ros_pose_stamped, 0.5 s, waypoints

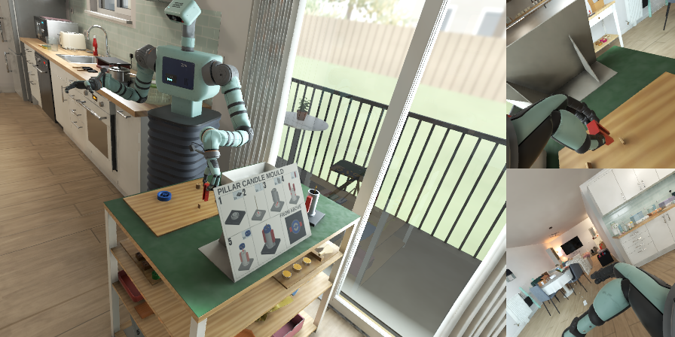R 372 -326 329, 72 66 -20, 68 -73 3, 81, tips 13 -10 103, 18 89 104, 3 90 105. L 443 417 111, 16 -20 -97, -38 -91 13, 17, tips 12 -23 105, 20 -52 105, 5 -54 105. Base. Camera 1422 911 723, -87 -28 -42, -37 92 16
right_pose: {position: {x: 0.3715, y: -0.3258, z: 0.3291}, orientation: {x: -0.720, y: -0.290, z: -0.591, w: 0.221}}
right_gripper: {position: 0.0806}
right_thumb: {thumb_x: 0.0126, thumb_y: -0.0103, thumb_z: 0.1033}
right_index: {index_x: 0.0178, index_y: 0.0890, index_z: 0.1043}
right_middle: {middle_x: 0.0034, middle_y: 0.0896, middle_z: 0.1053}
left_pose: {position: {x: 0.4435, y: 0.4169, z: 0.1114}, orientation: {x: 0.974, y: -0.189, z: 0.097, w: 0.084}}
left_gripper: {position: 0.0174}
left_thumb: {thumb_x: 0.0125, thumb_y: -0.0228, thumb_z: 0.1046}
left_index: {index_x: 0.0203, index_y: -0.0520, index_z: 0.1053}
left_middle: {middle_x: 0.0051, middle_y: -0.0536, middle_z: 0.1054}
base: {forward: 0.0000, left: 0.0000, turn_left: 0.000}

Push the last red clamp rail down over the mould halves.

right_pose: {position: {x: 0.3706, y: -0.3250, z: 0.3295}, orientation: {x: -0.720, y: -0.290, z: -0.591, w: 0.220}}
left_pose: {position: {x: 0.3773, y: 0.5061, z: 0.1338}, orientation: {x: 0.975, y: -0.169, z: 0.127, w: 0.062}}
left_gripper: {position: 0.0027}
left_thumb: {thumb_x: 0.0135, thumb_y: -0.0288, thumb_z: 0.1026}
left_index: {index_x: 0.0198, index_y: -0.0488, index_z: 0.1045}
left_middle: {middle_x: 0.0050, middle_y: -0.0509, middle_z: 0.1045}
